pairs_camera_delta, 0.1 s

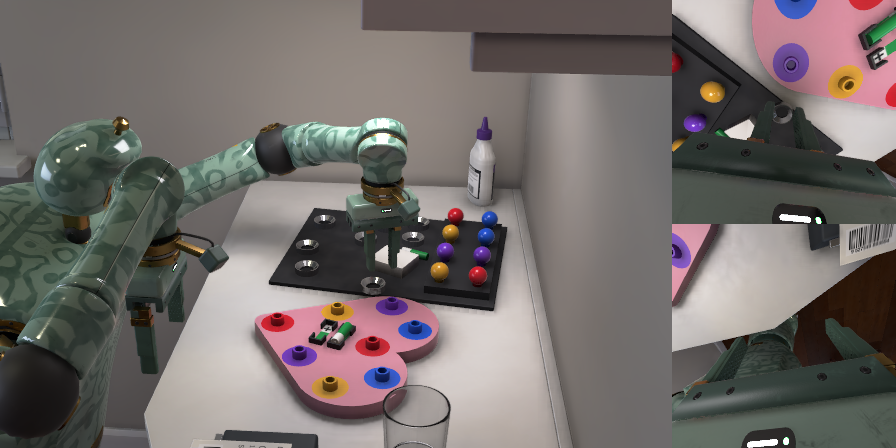R -225 148 1169, 1 90 44, -12 44 -89, 110. L 77 63 1512, 2 89 45, -97 12 -21, 27. Base. Camera 808, -1 -90 -44

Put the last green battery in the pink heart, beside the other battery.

R: position x=+0 y=+0 z=+0 | L: position x=+15 y=-14 z=+30 rotation rx=-0.1 ry=-8.0 rz=-3.8 | base forward=+0 left=+0 turn_left=+0.0
